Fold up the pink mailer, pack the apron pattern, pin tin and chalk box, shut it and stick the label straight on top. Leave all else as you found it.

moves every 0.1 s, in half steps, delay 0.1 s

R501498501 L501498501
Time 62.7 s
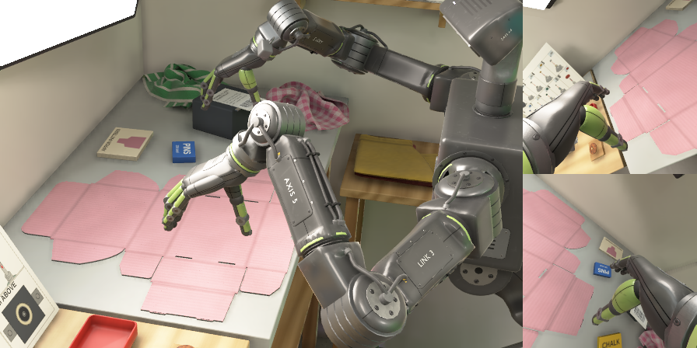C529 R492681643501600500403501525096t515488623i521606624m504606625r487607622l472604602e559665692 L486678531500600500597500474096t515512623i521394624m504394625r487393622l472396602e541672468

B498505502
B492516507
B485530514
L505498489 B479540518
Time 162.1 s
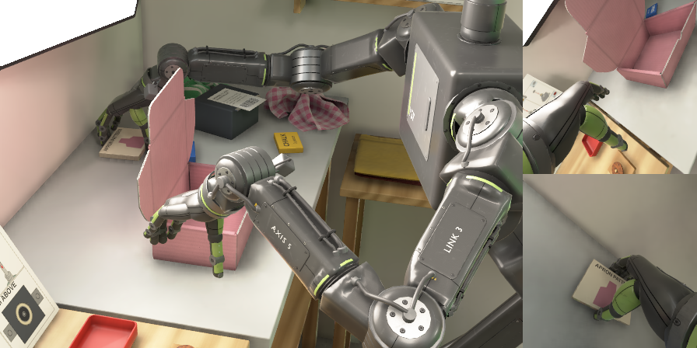C529 R433712661499600500401499516085t515496624i521595625m504596625r487596621l473588609e533667667 L480684519491600501570507429096t515512623i521394624m504394625r487393622l472396602e550664449

Rm500493500
Rr500497500
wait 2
R501486499 L504498470
R501466499 L504496441
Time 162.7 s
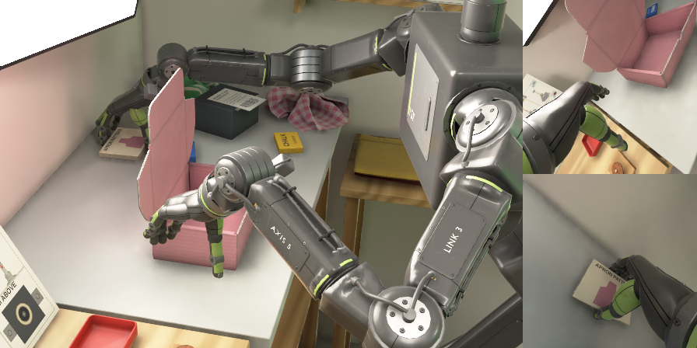C529 R433712660499600500401499516084t515496624i521595625m504596625r487596622l473588609e533667667 L480684517491600501570507429096t515512623i521394624m504394625r487393622l472396602e551663448

R506432494 L507496435
R514406483 L507498446
R528408463e502476518 L506498459
R539426445e506484517 L505498472
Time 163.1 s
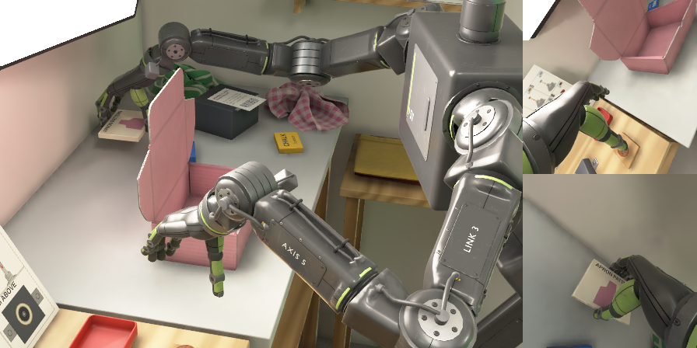C529 R436695656498600501401498517084t515497624i521595625m504596625r487596622l473589609e534663670 L481684505491600501570507429096t515512623i521394624m504394625r487393622l472396602e558660442

R540444441 L503498486
R534456450
R526466461
R519476471
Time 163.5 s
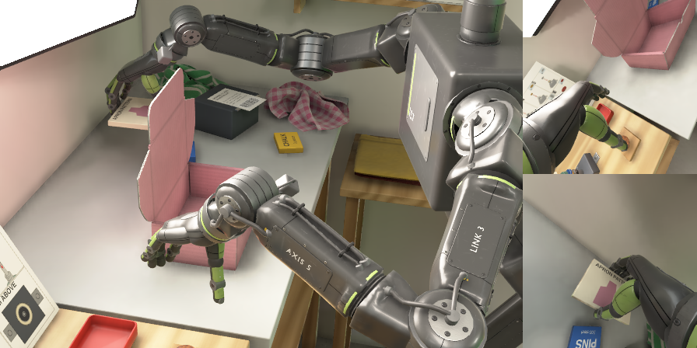C529 R443685646498600501401498517084t516497624i521595625m504596625r487596622l473589609e534662672 L481684503491600501570507429096t515512623i521394624m504394625r487393622l472396602e559659441

R512486484
Rt499524501i499487501m501493500r501496500
hold
hold
B497502495
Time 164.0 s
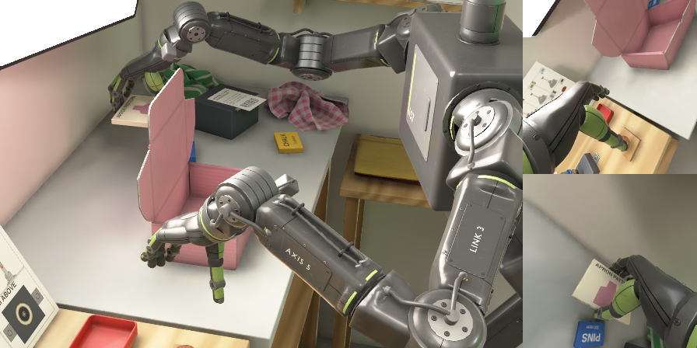C529 R444684644498600501401498516084t515497624i521595625m504596625r488596621l473589609e534662672 L481684503491600501570507429096t515512623i521394624m504394625r487393622l472396602e559659441

B490507482
B480514464
B472521449
B467524441
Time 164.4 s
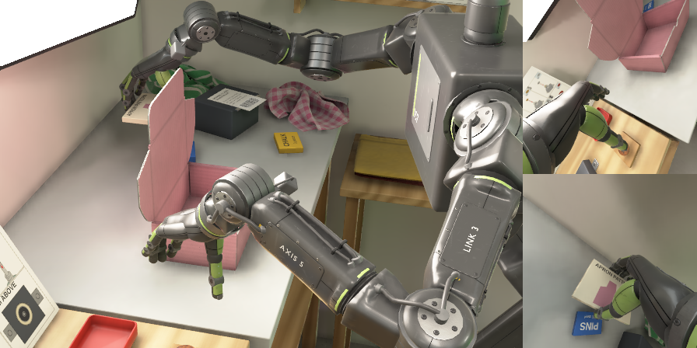C529 R456685652499600500403499524084t515497624i521595625m504596625r488596621l473589609e553661672 L482684509492600502564506424096t515512623i521394624m504394625r487393622l472396602e556659440

B467524441
B472520449
B480514464
B491507483
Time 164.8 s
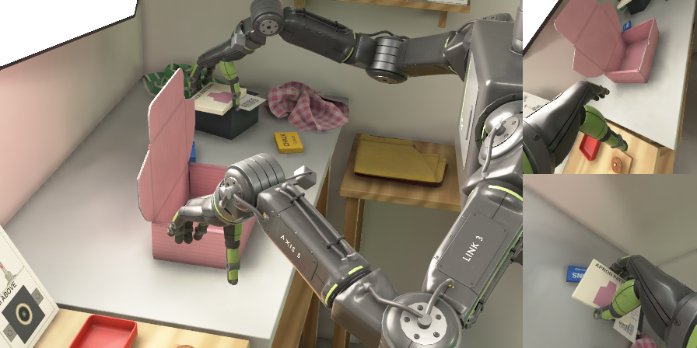C529 R487683663498600501408498539084t515497624i521595625m504596625r488596621l473589609e582662669 L490683517492600503551507414096t515512623i521394624m504394625r487393622l472396602e549659440

hold
hold
hold
hold
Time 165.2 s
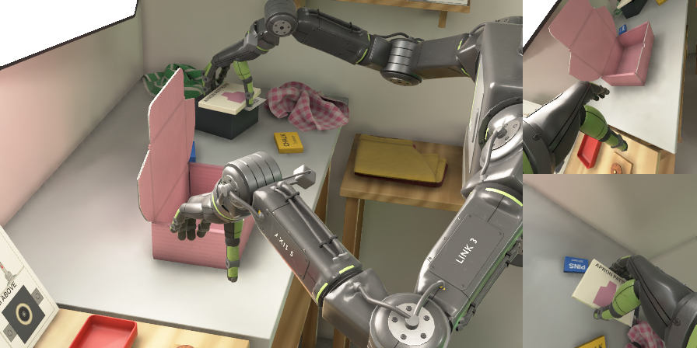C529 R488684665499600501409498541084t515497624i521595625m504596625r488596621l473589609e583662669 L489684519492600503549507413096t515512623i521394624m504394625r487393622l472396602e549659440

hold
hold
R501498499 L501498499
Ri500487501r500495501
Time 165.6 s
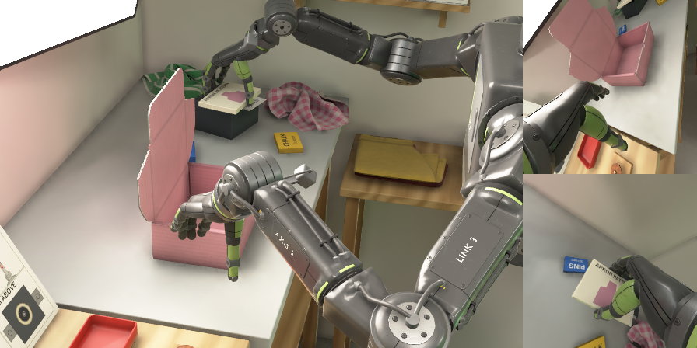C529 R489684664498600501409498541084t515497624i521595625m504596625r488596621l473590609e583662669 L489684519492600503549507413096t515512623i521394624m504394625r487393622l472396602e549659439

hold
R503496497
R511490460
R521482415r500496500
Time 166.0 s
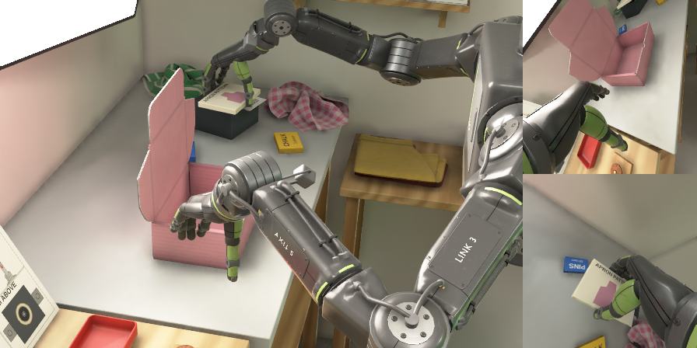C529 R489684663498600501409498541084t515497624i521595625m504596625r488596622l473590609e583662668 L489684519492600503549507413096t515512623i521394624m504394625r487393622l472396602e549659439

R526478386
R526478384
R523482384
R518486384500498500500
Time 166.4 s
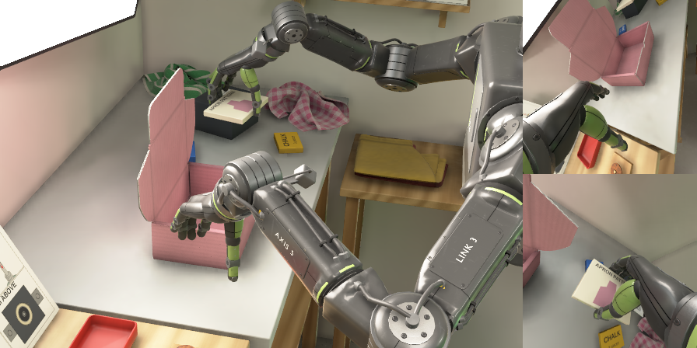C529 R494680643498600501409498541084t515497624i521595625m504596625r488596621l472590609e579664665 L489684519492600503549507413096t515512623i521394624m504394625r487393622l472396602e549659439

R505496383500492500500
R493508383500488500500
R484518384500486500500e449510443
R478520387500486500500
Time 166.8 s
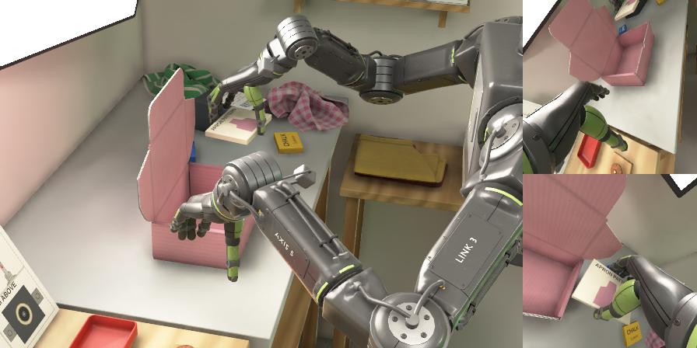C529 R494680614498600501406497535084t515497624i521595625m504596625r488596621l472590609e566668651 L489684519492600503549507413096t515512623i521394624m504394625r487393622l472396602e549659439

R478520387500486500500
R478522387499486501500
R480520400499488501500
R486516420499490501500
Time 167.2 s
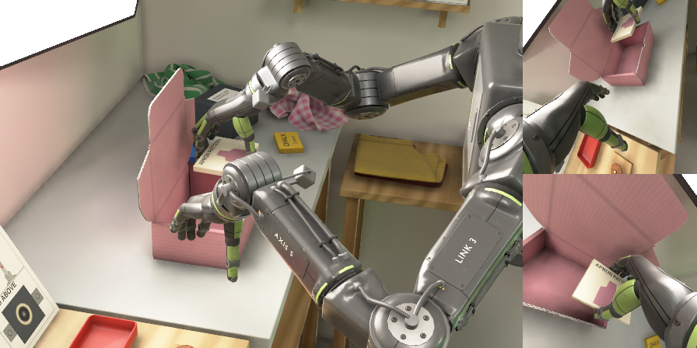C529 R490685592497600501404497526084t515497624i521595625m504596625r488596621l472590609e559670640 L489684519492600503549507413096t515512623i521394624m504394625r487393622l472396602e549659439

R489510439499492501500
R492508456499494501500e483488478
R497504475e487486493
hold
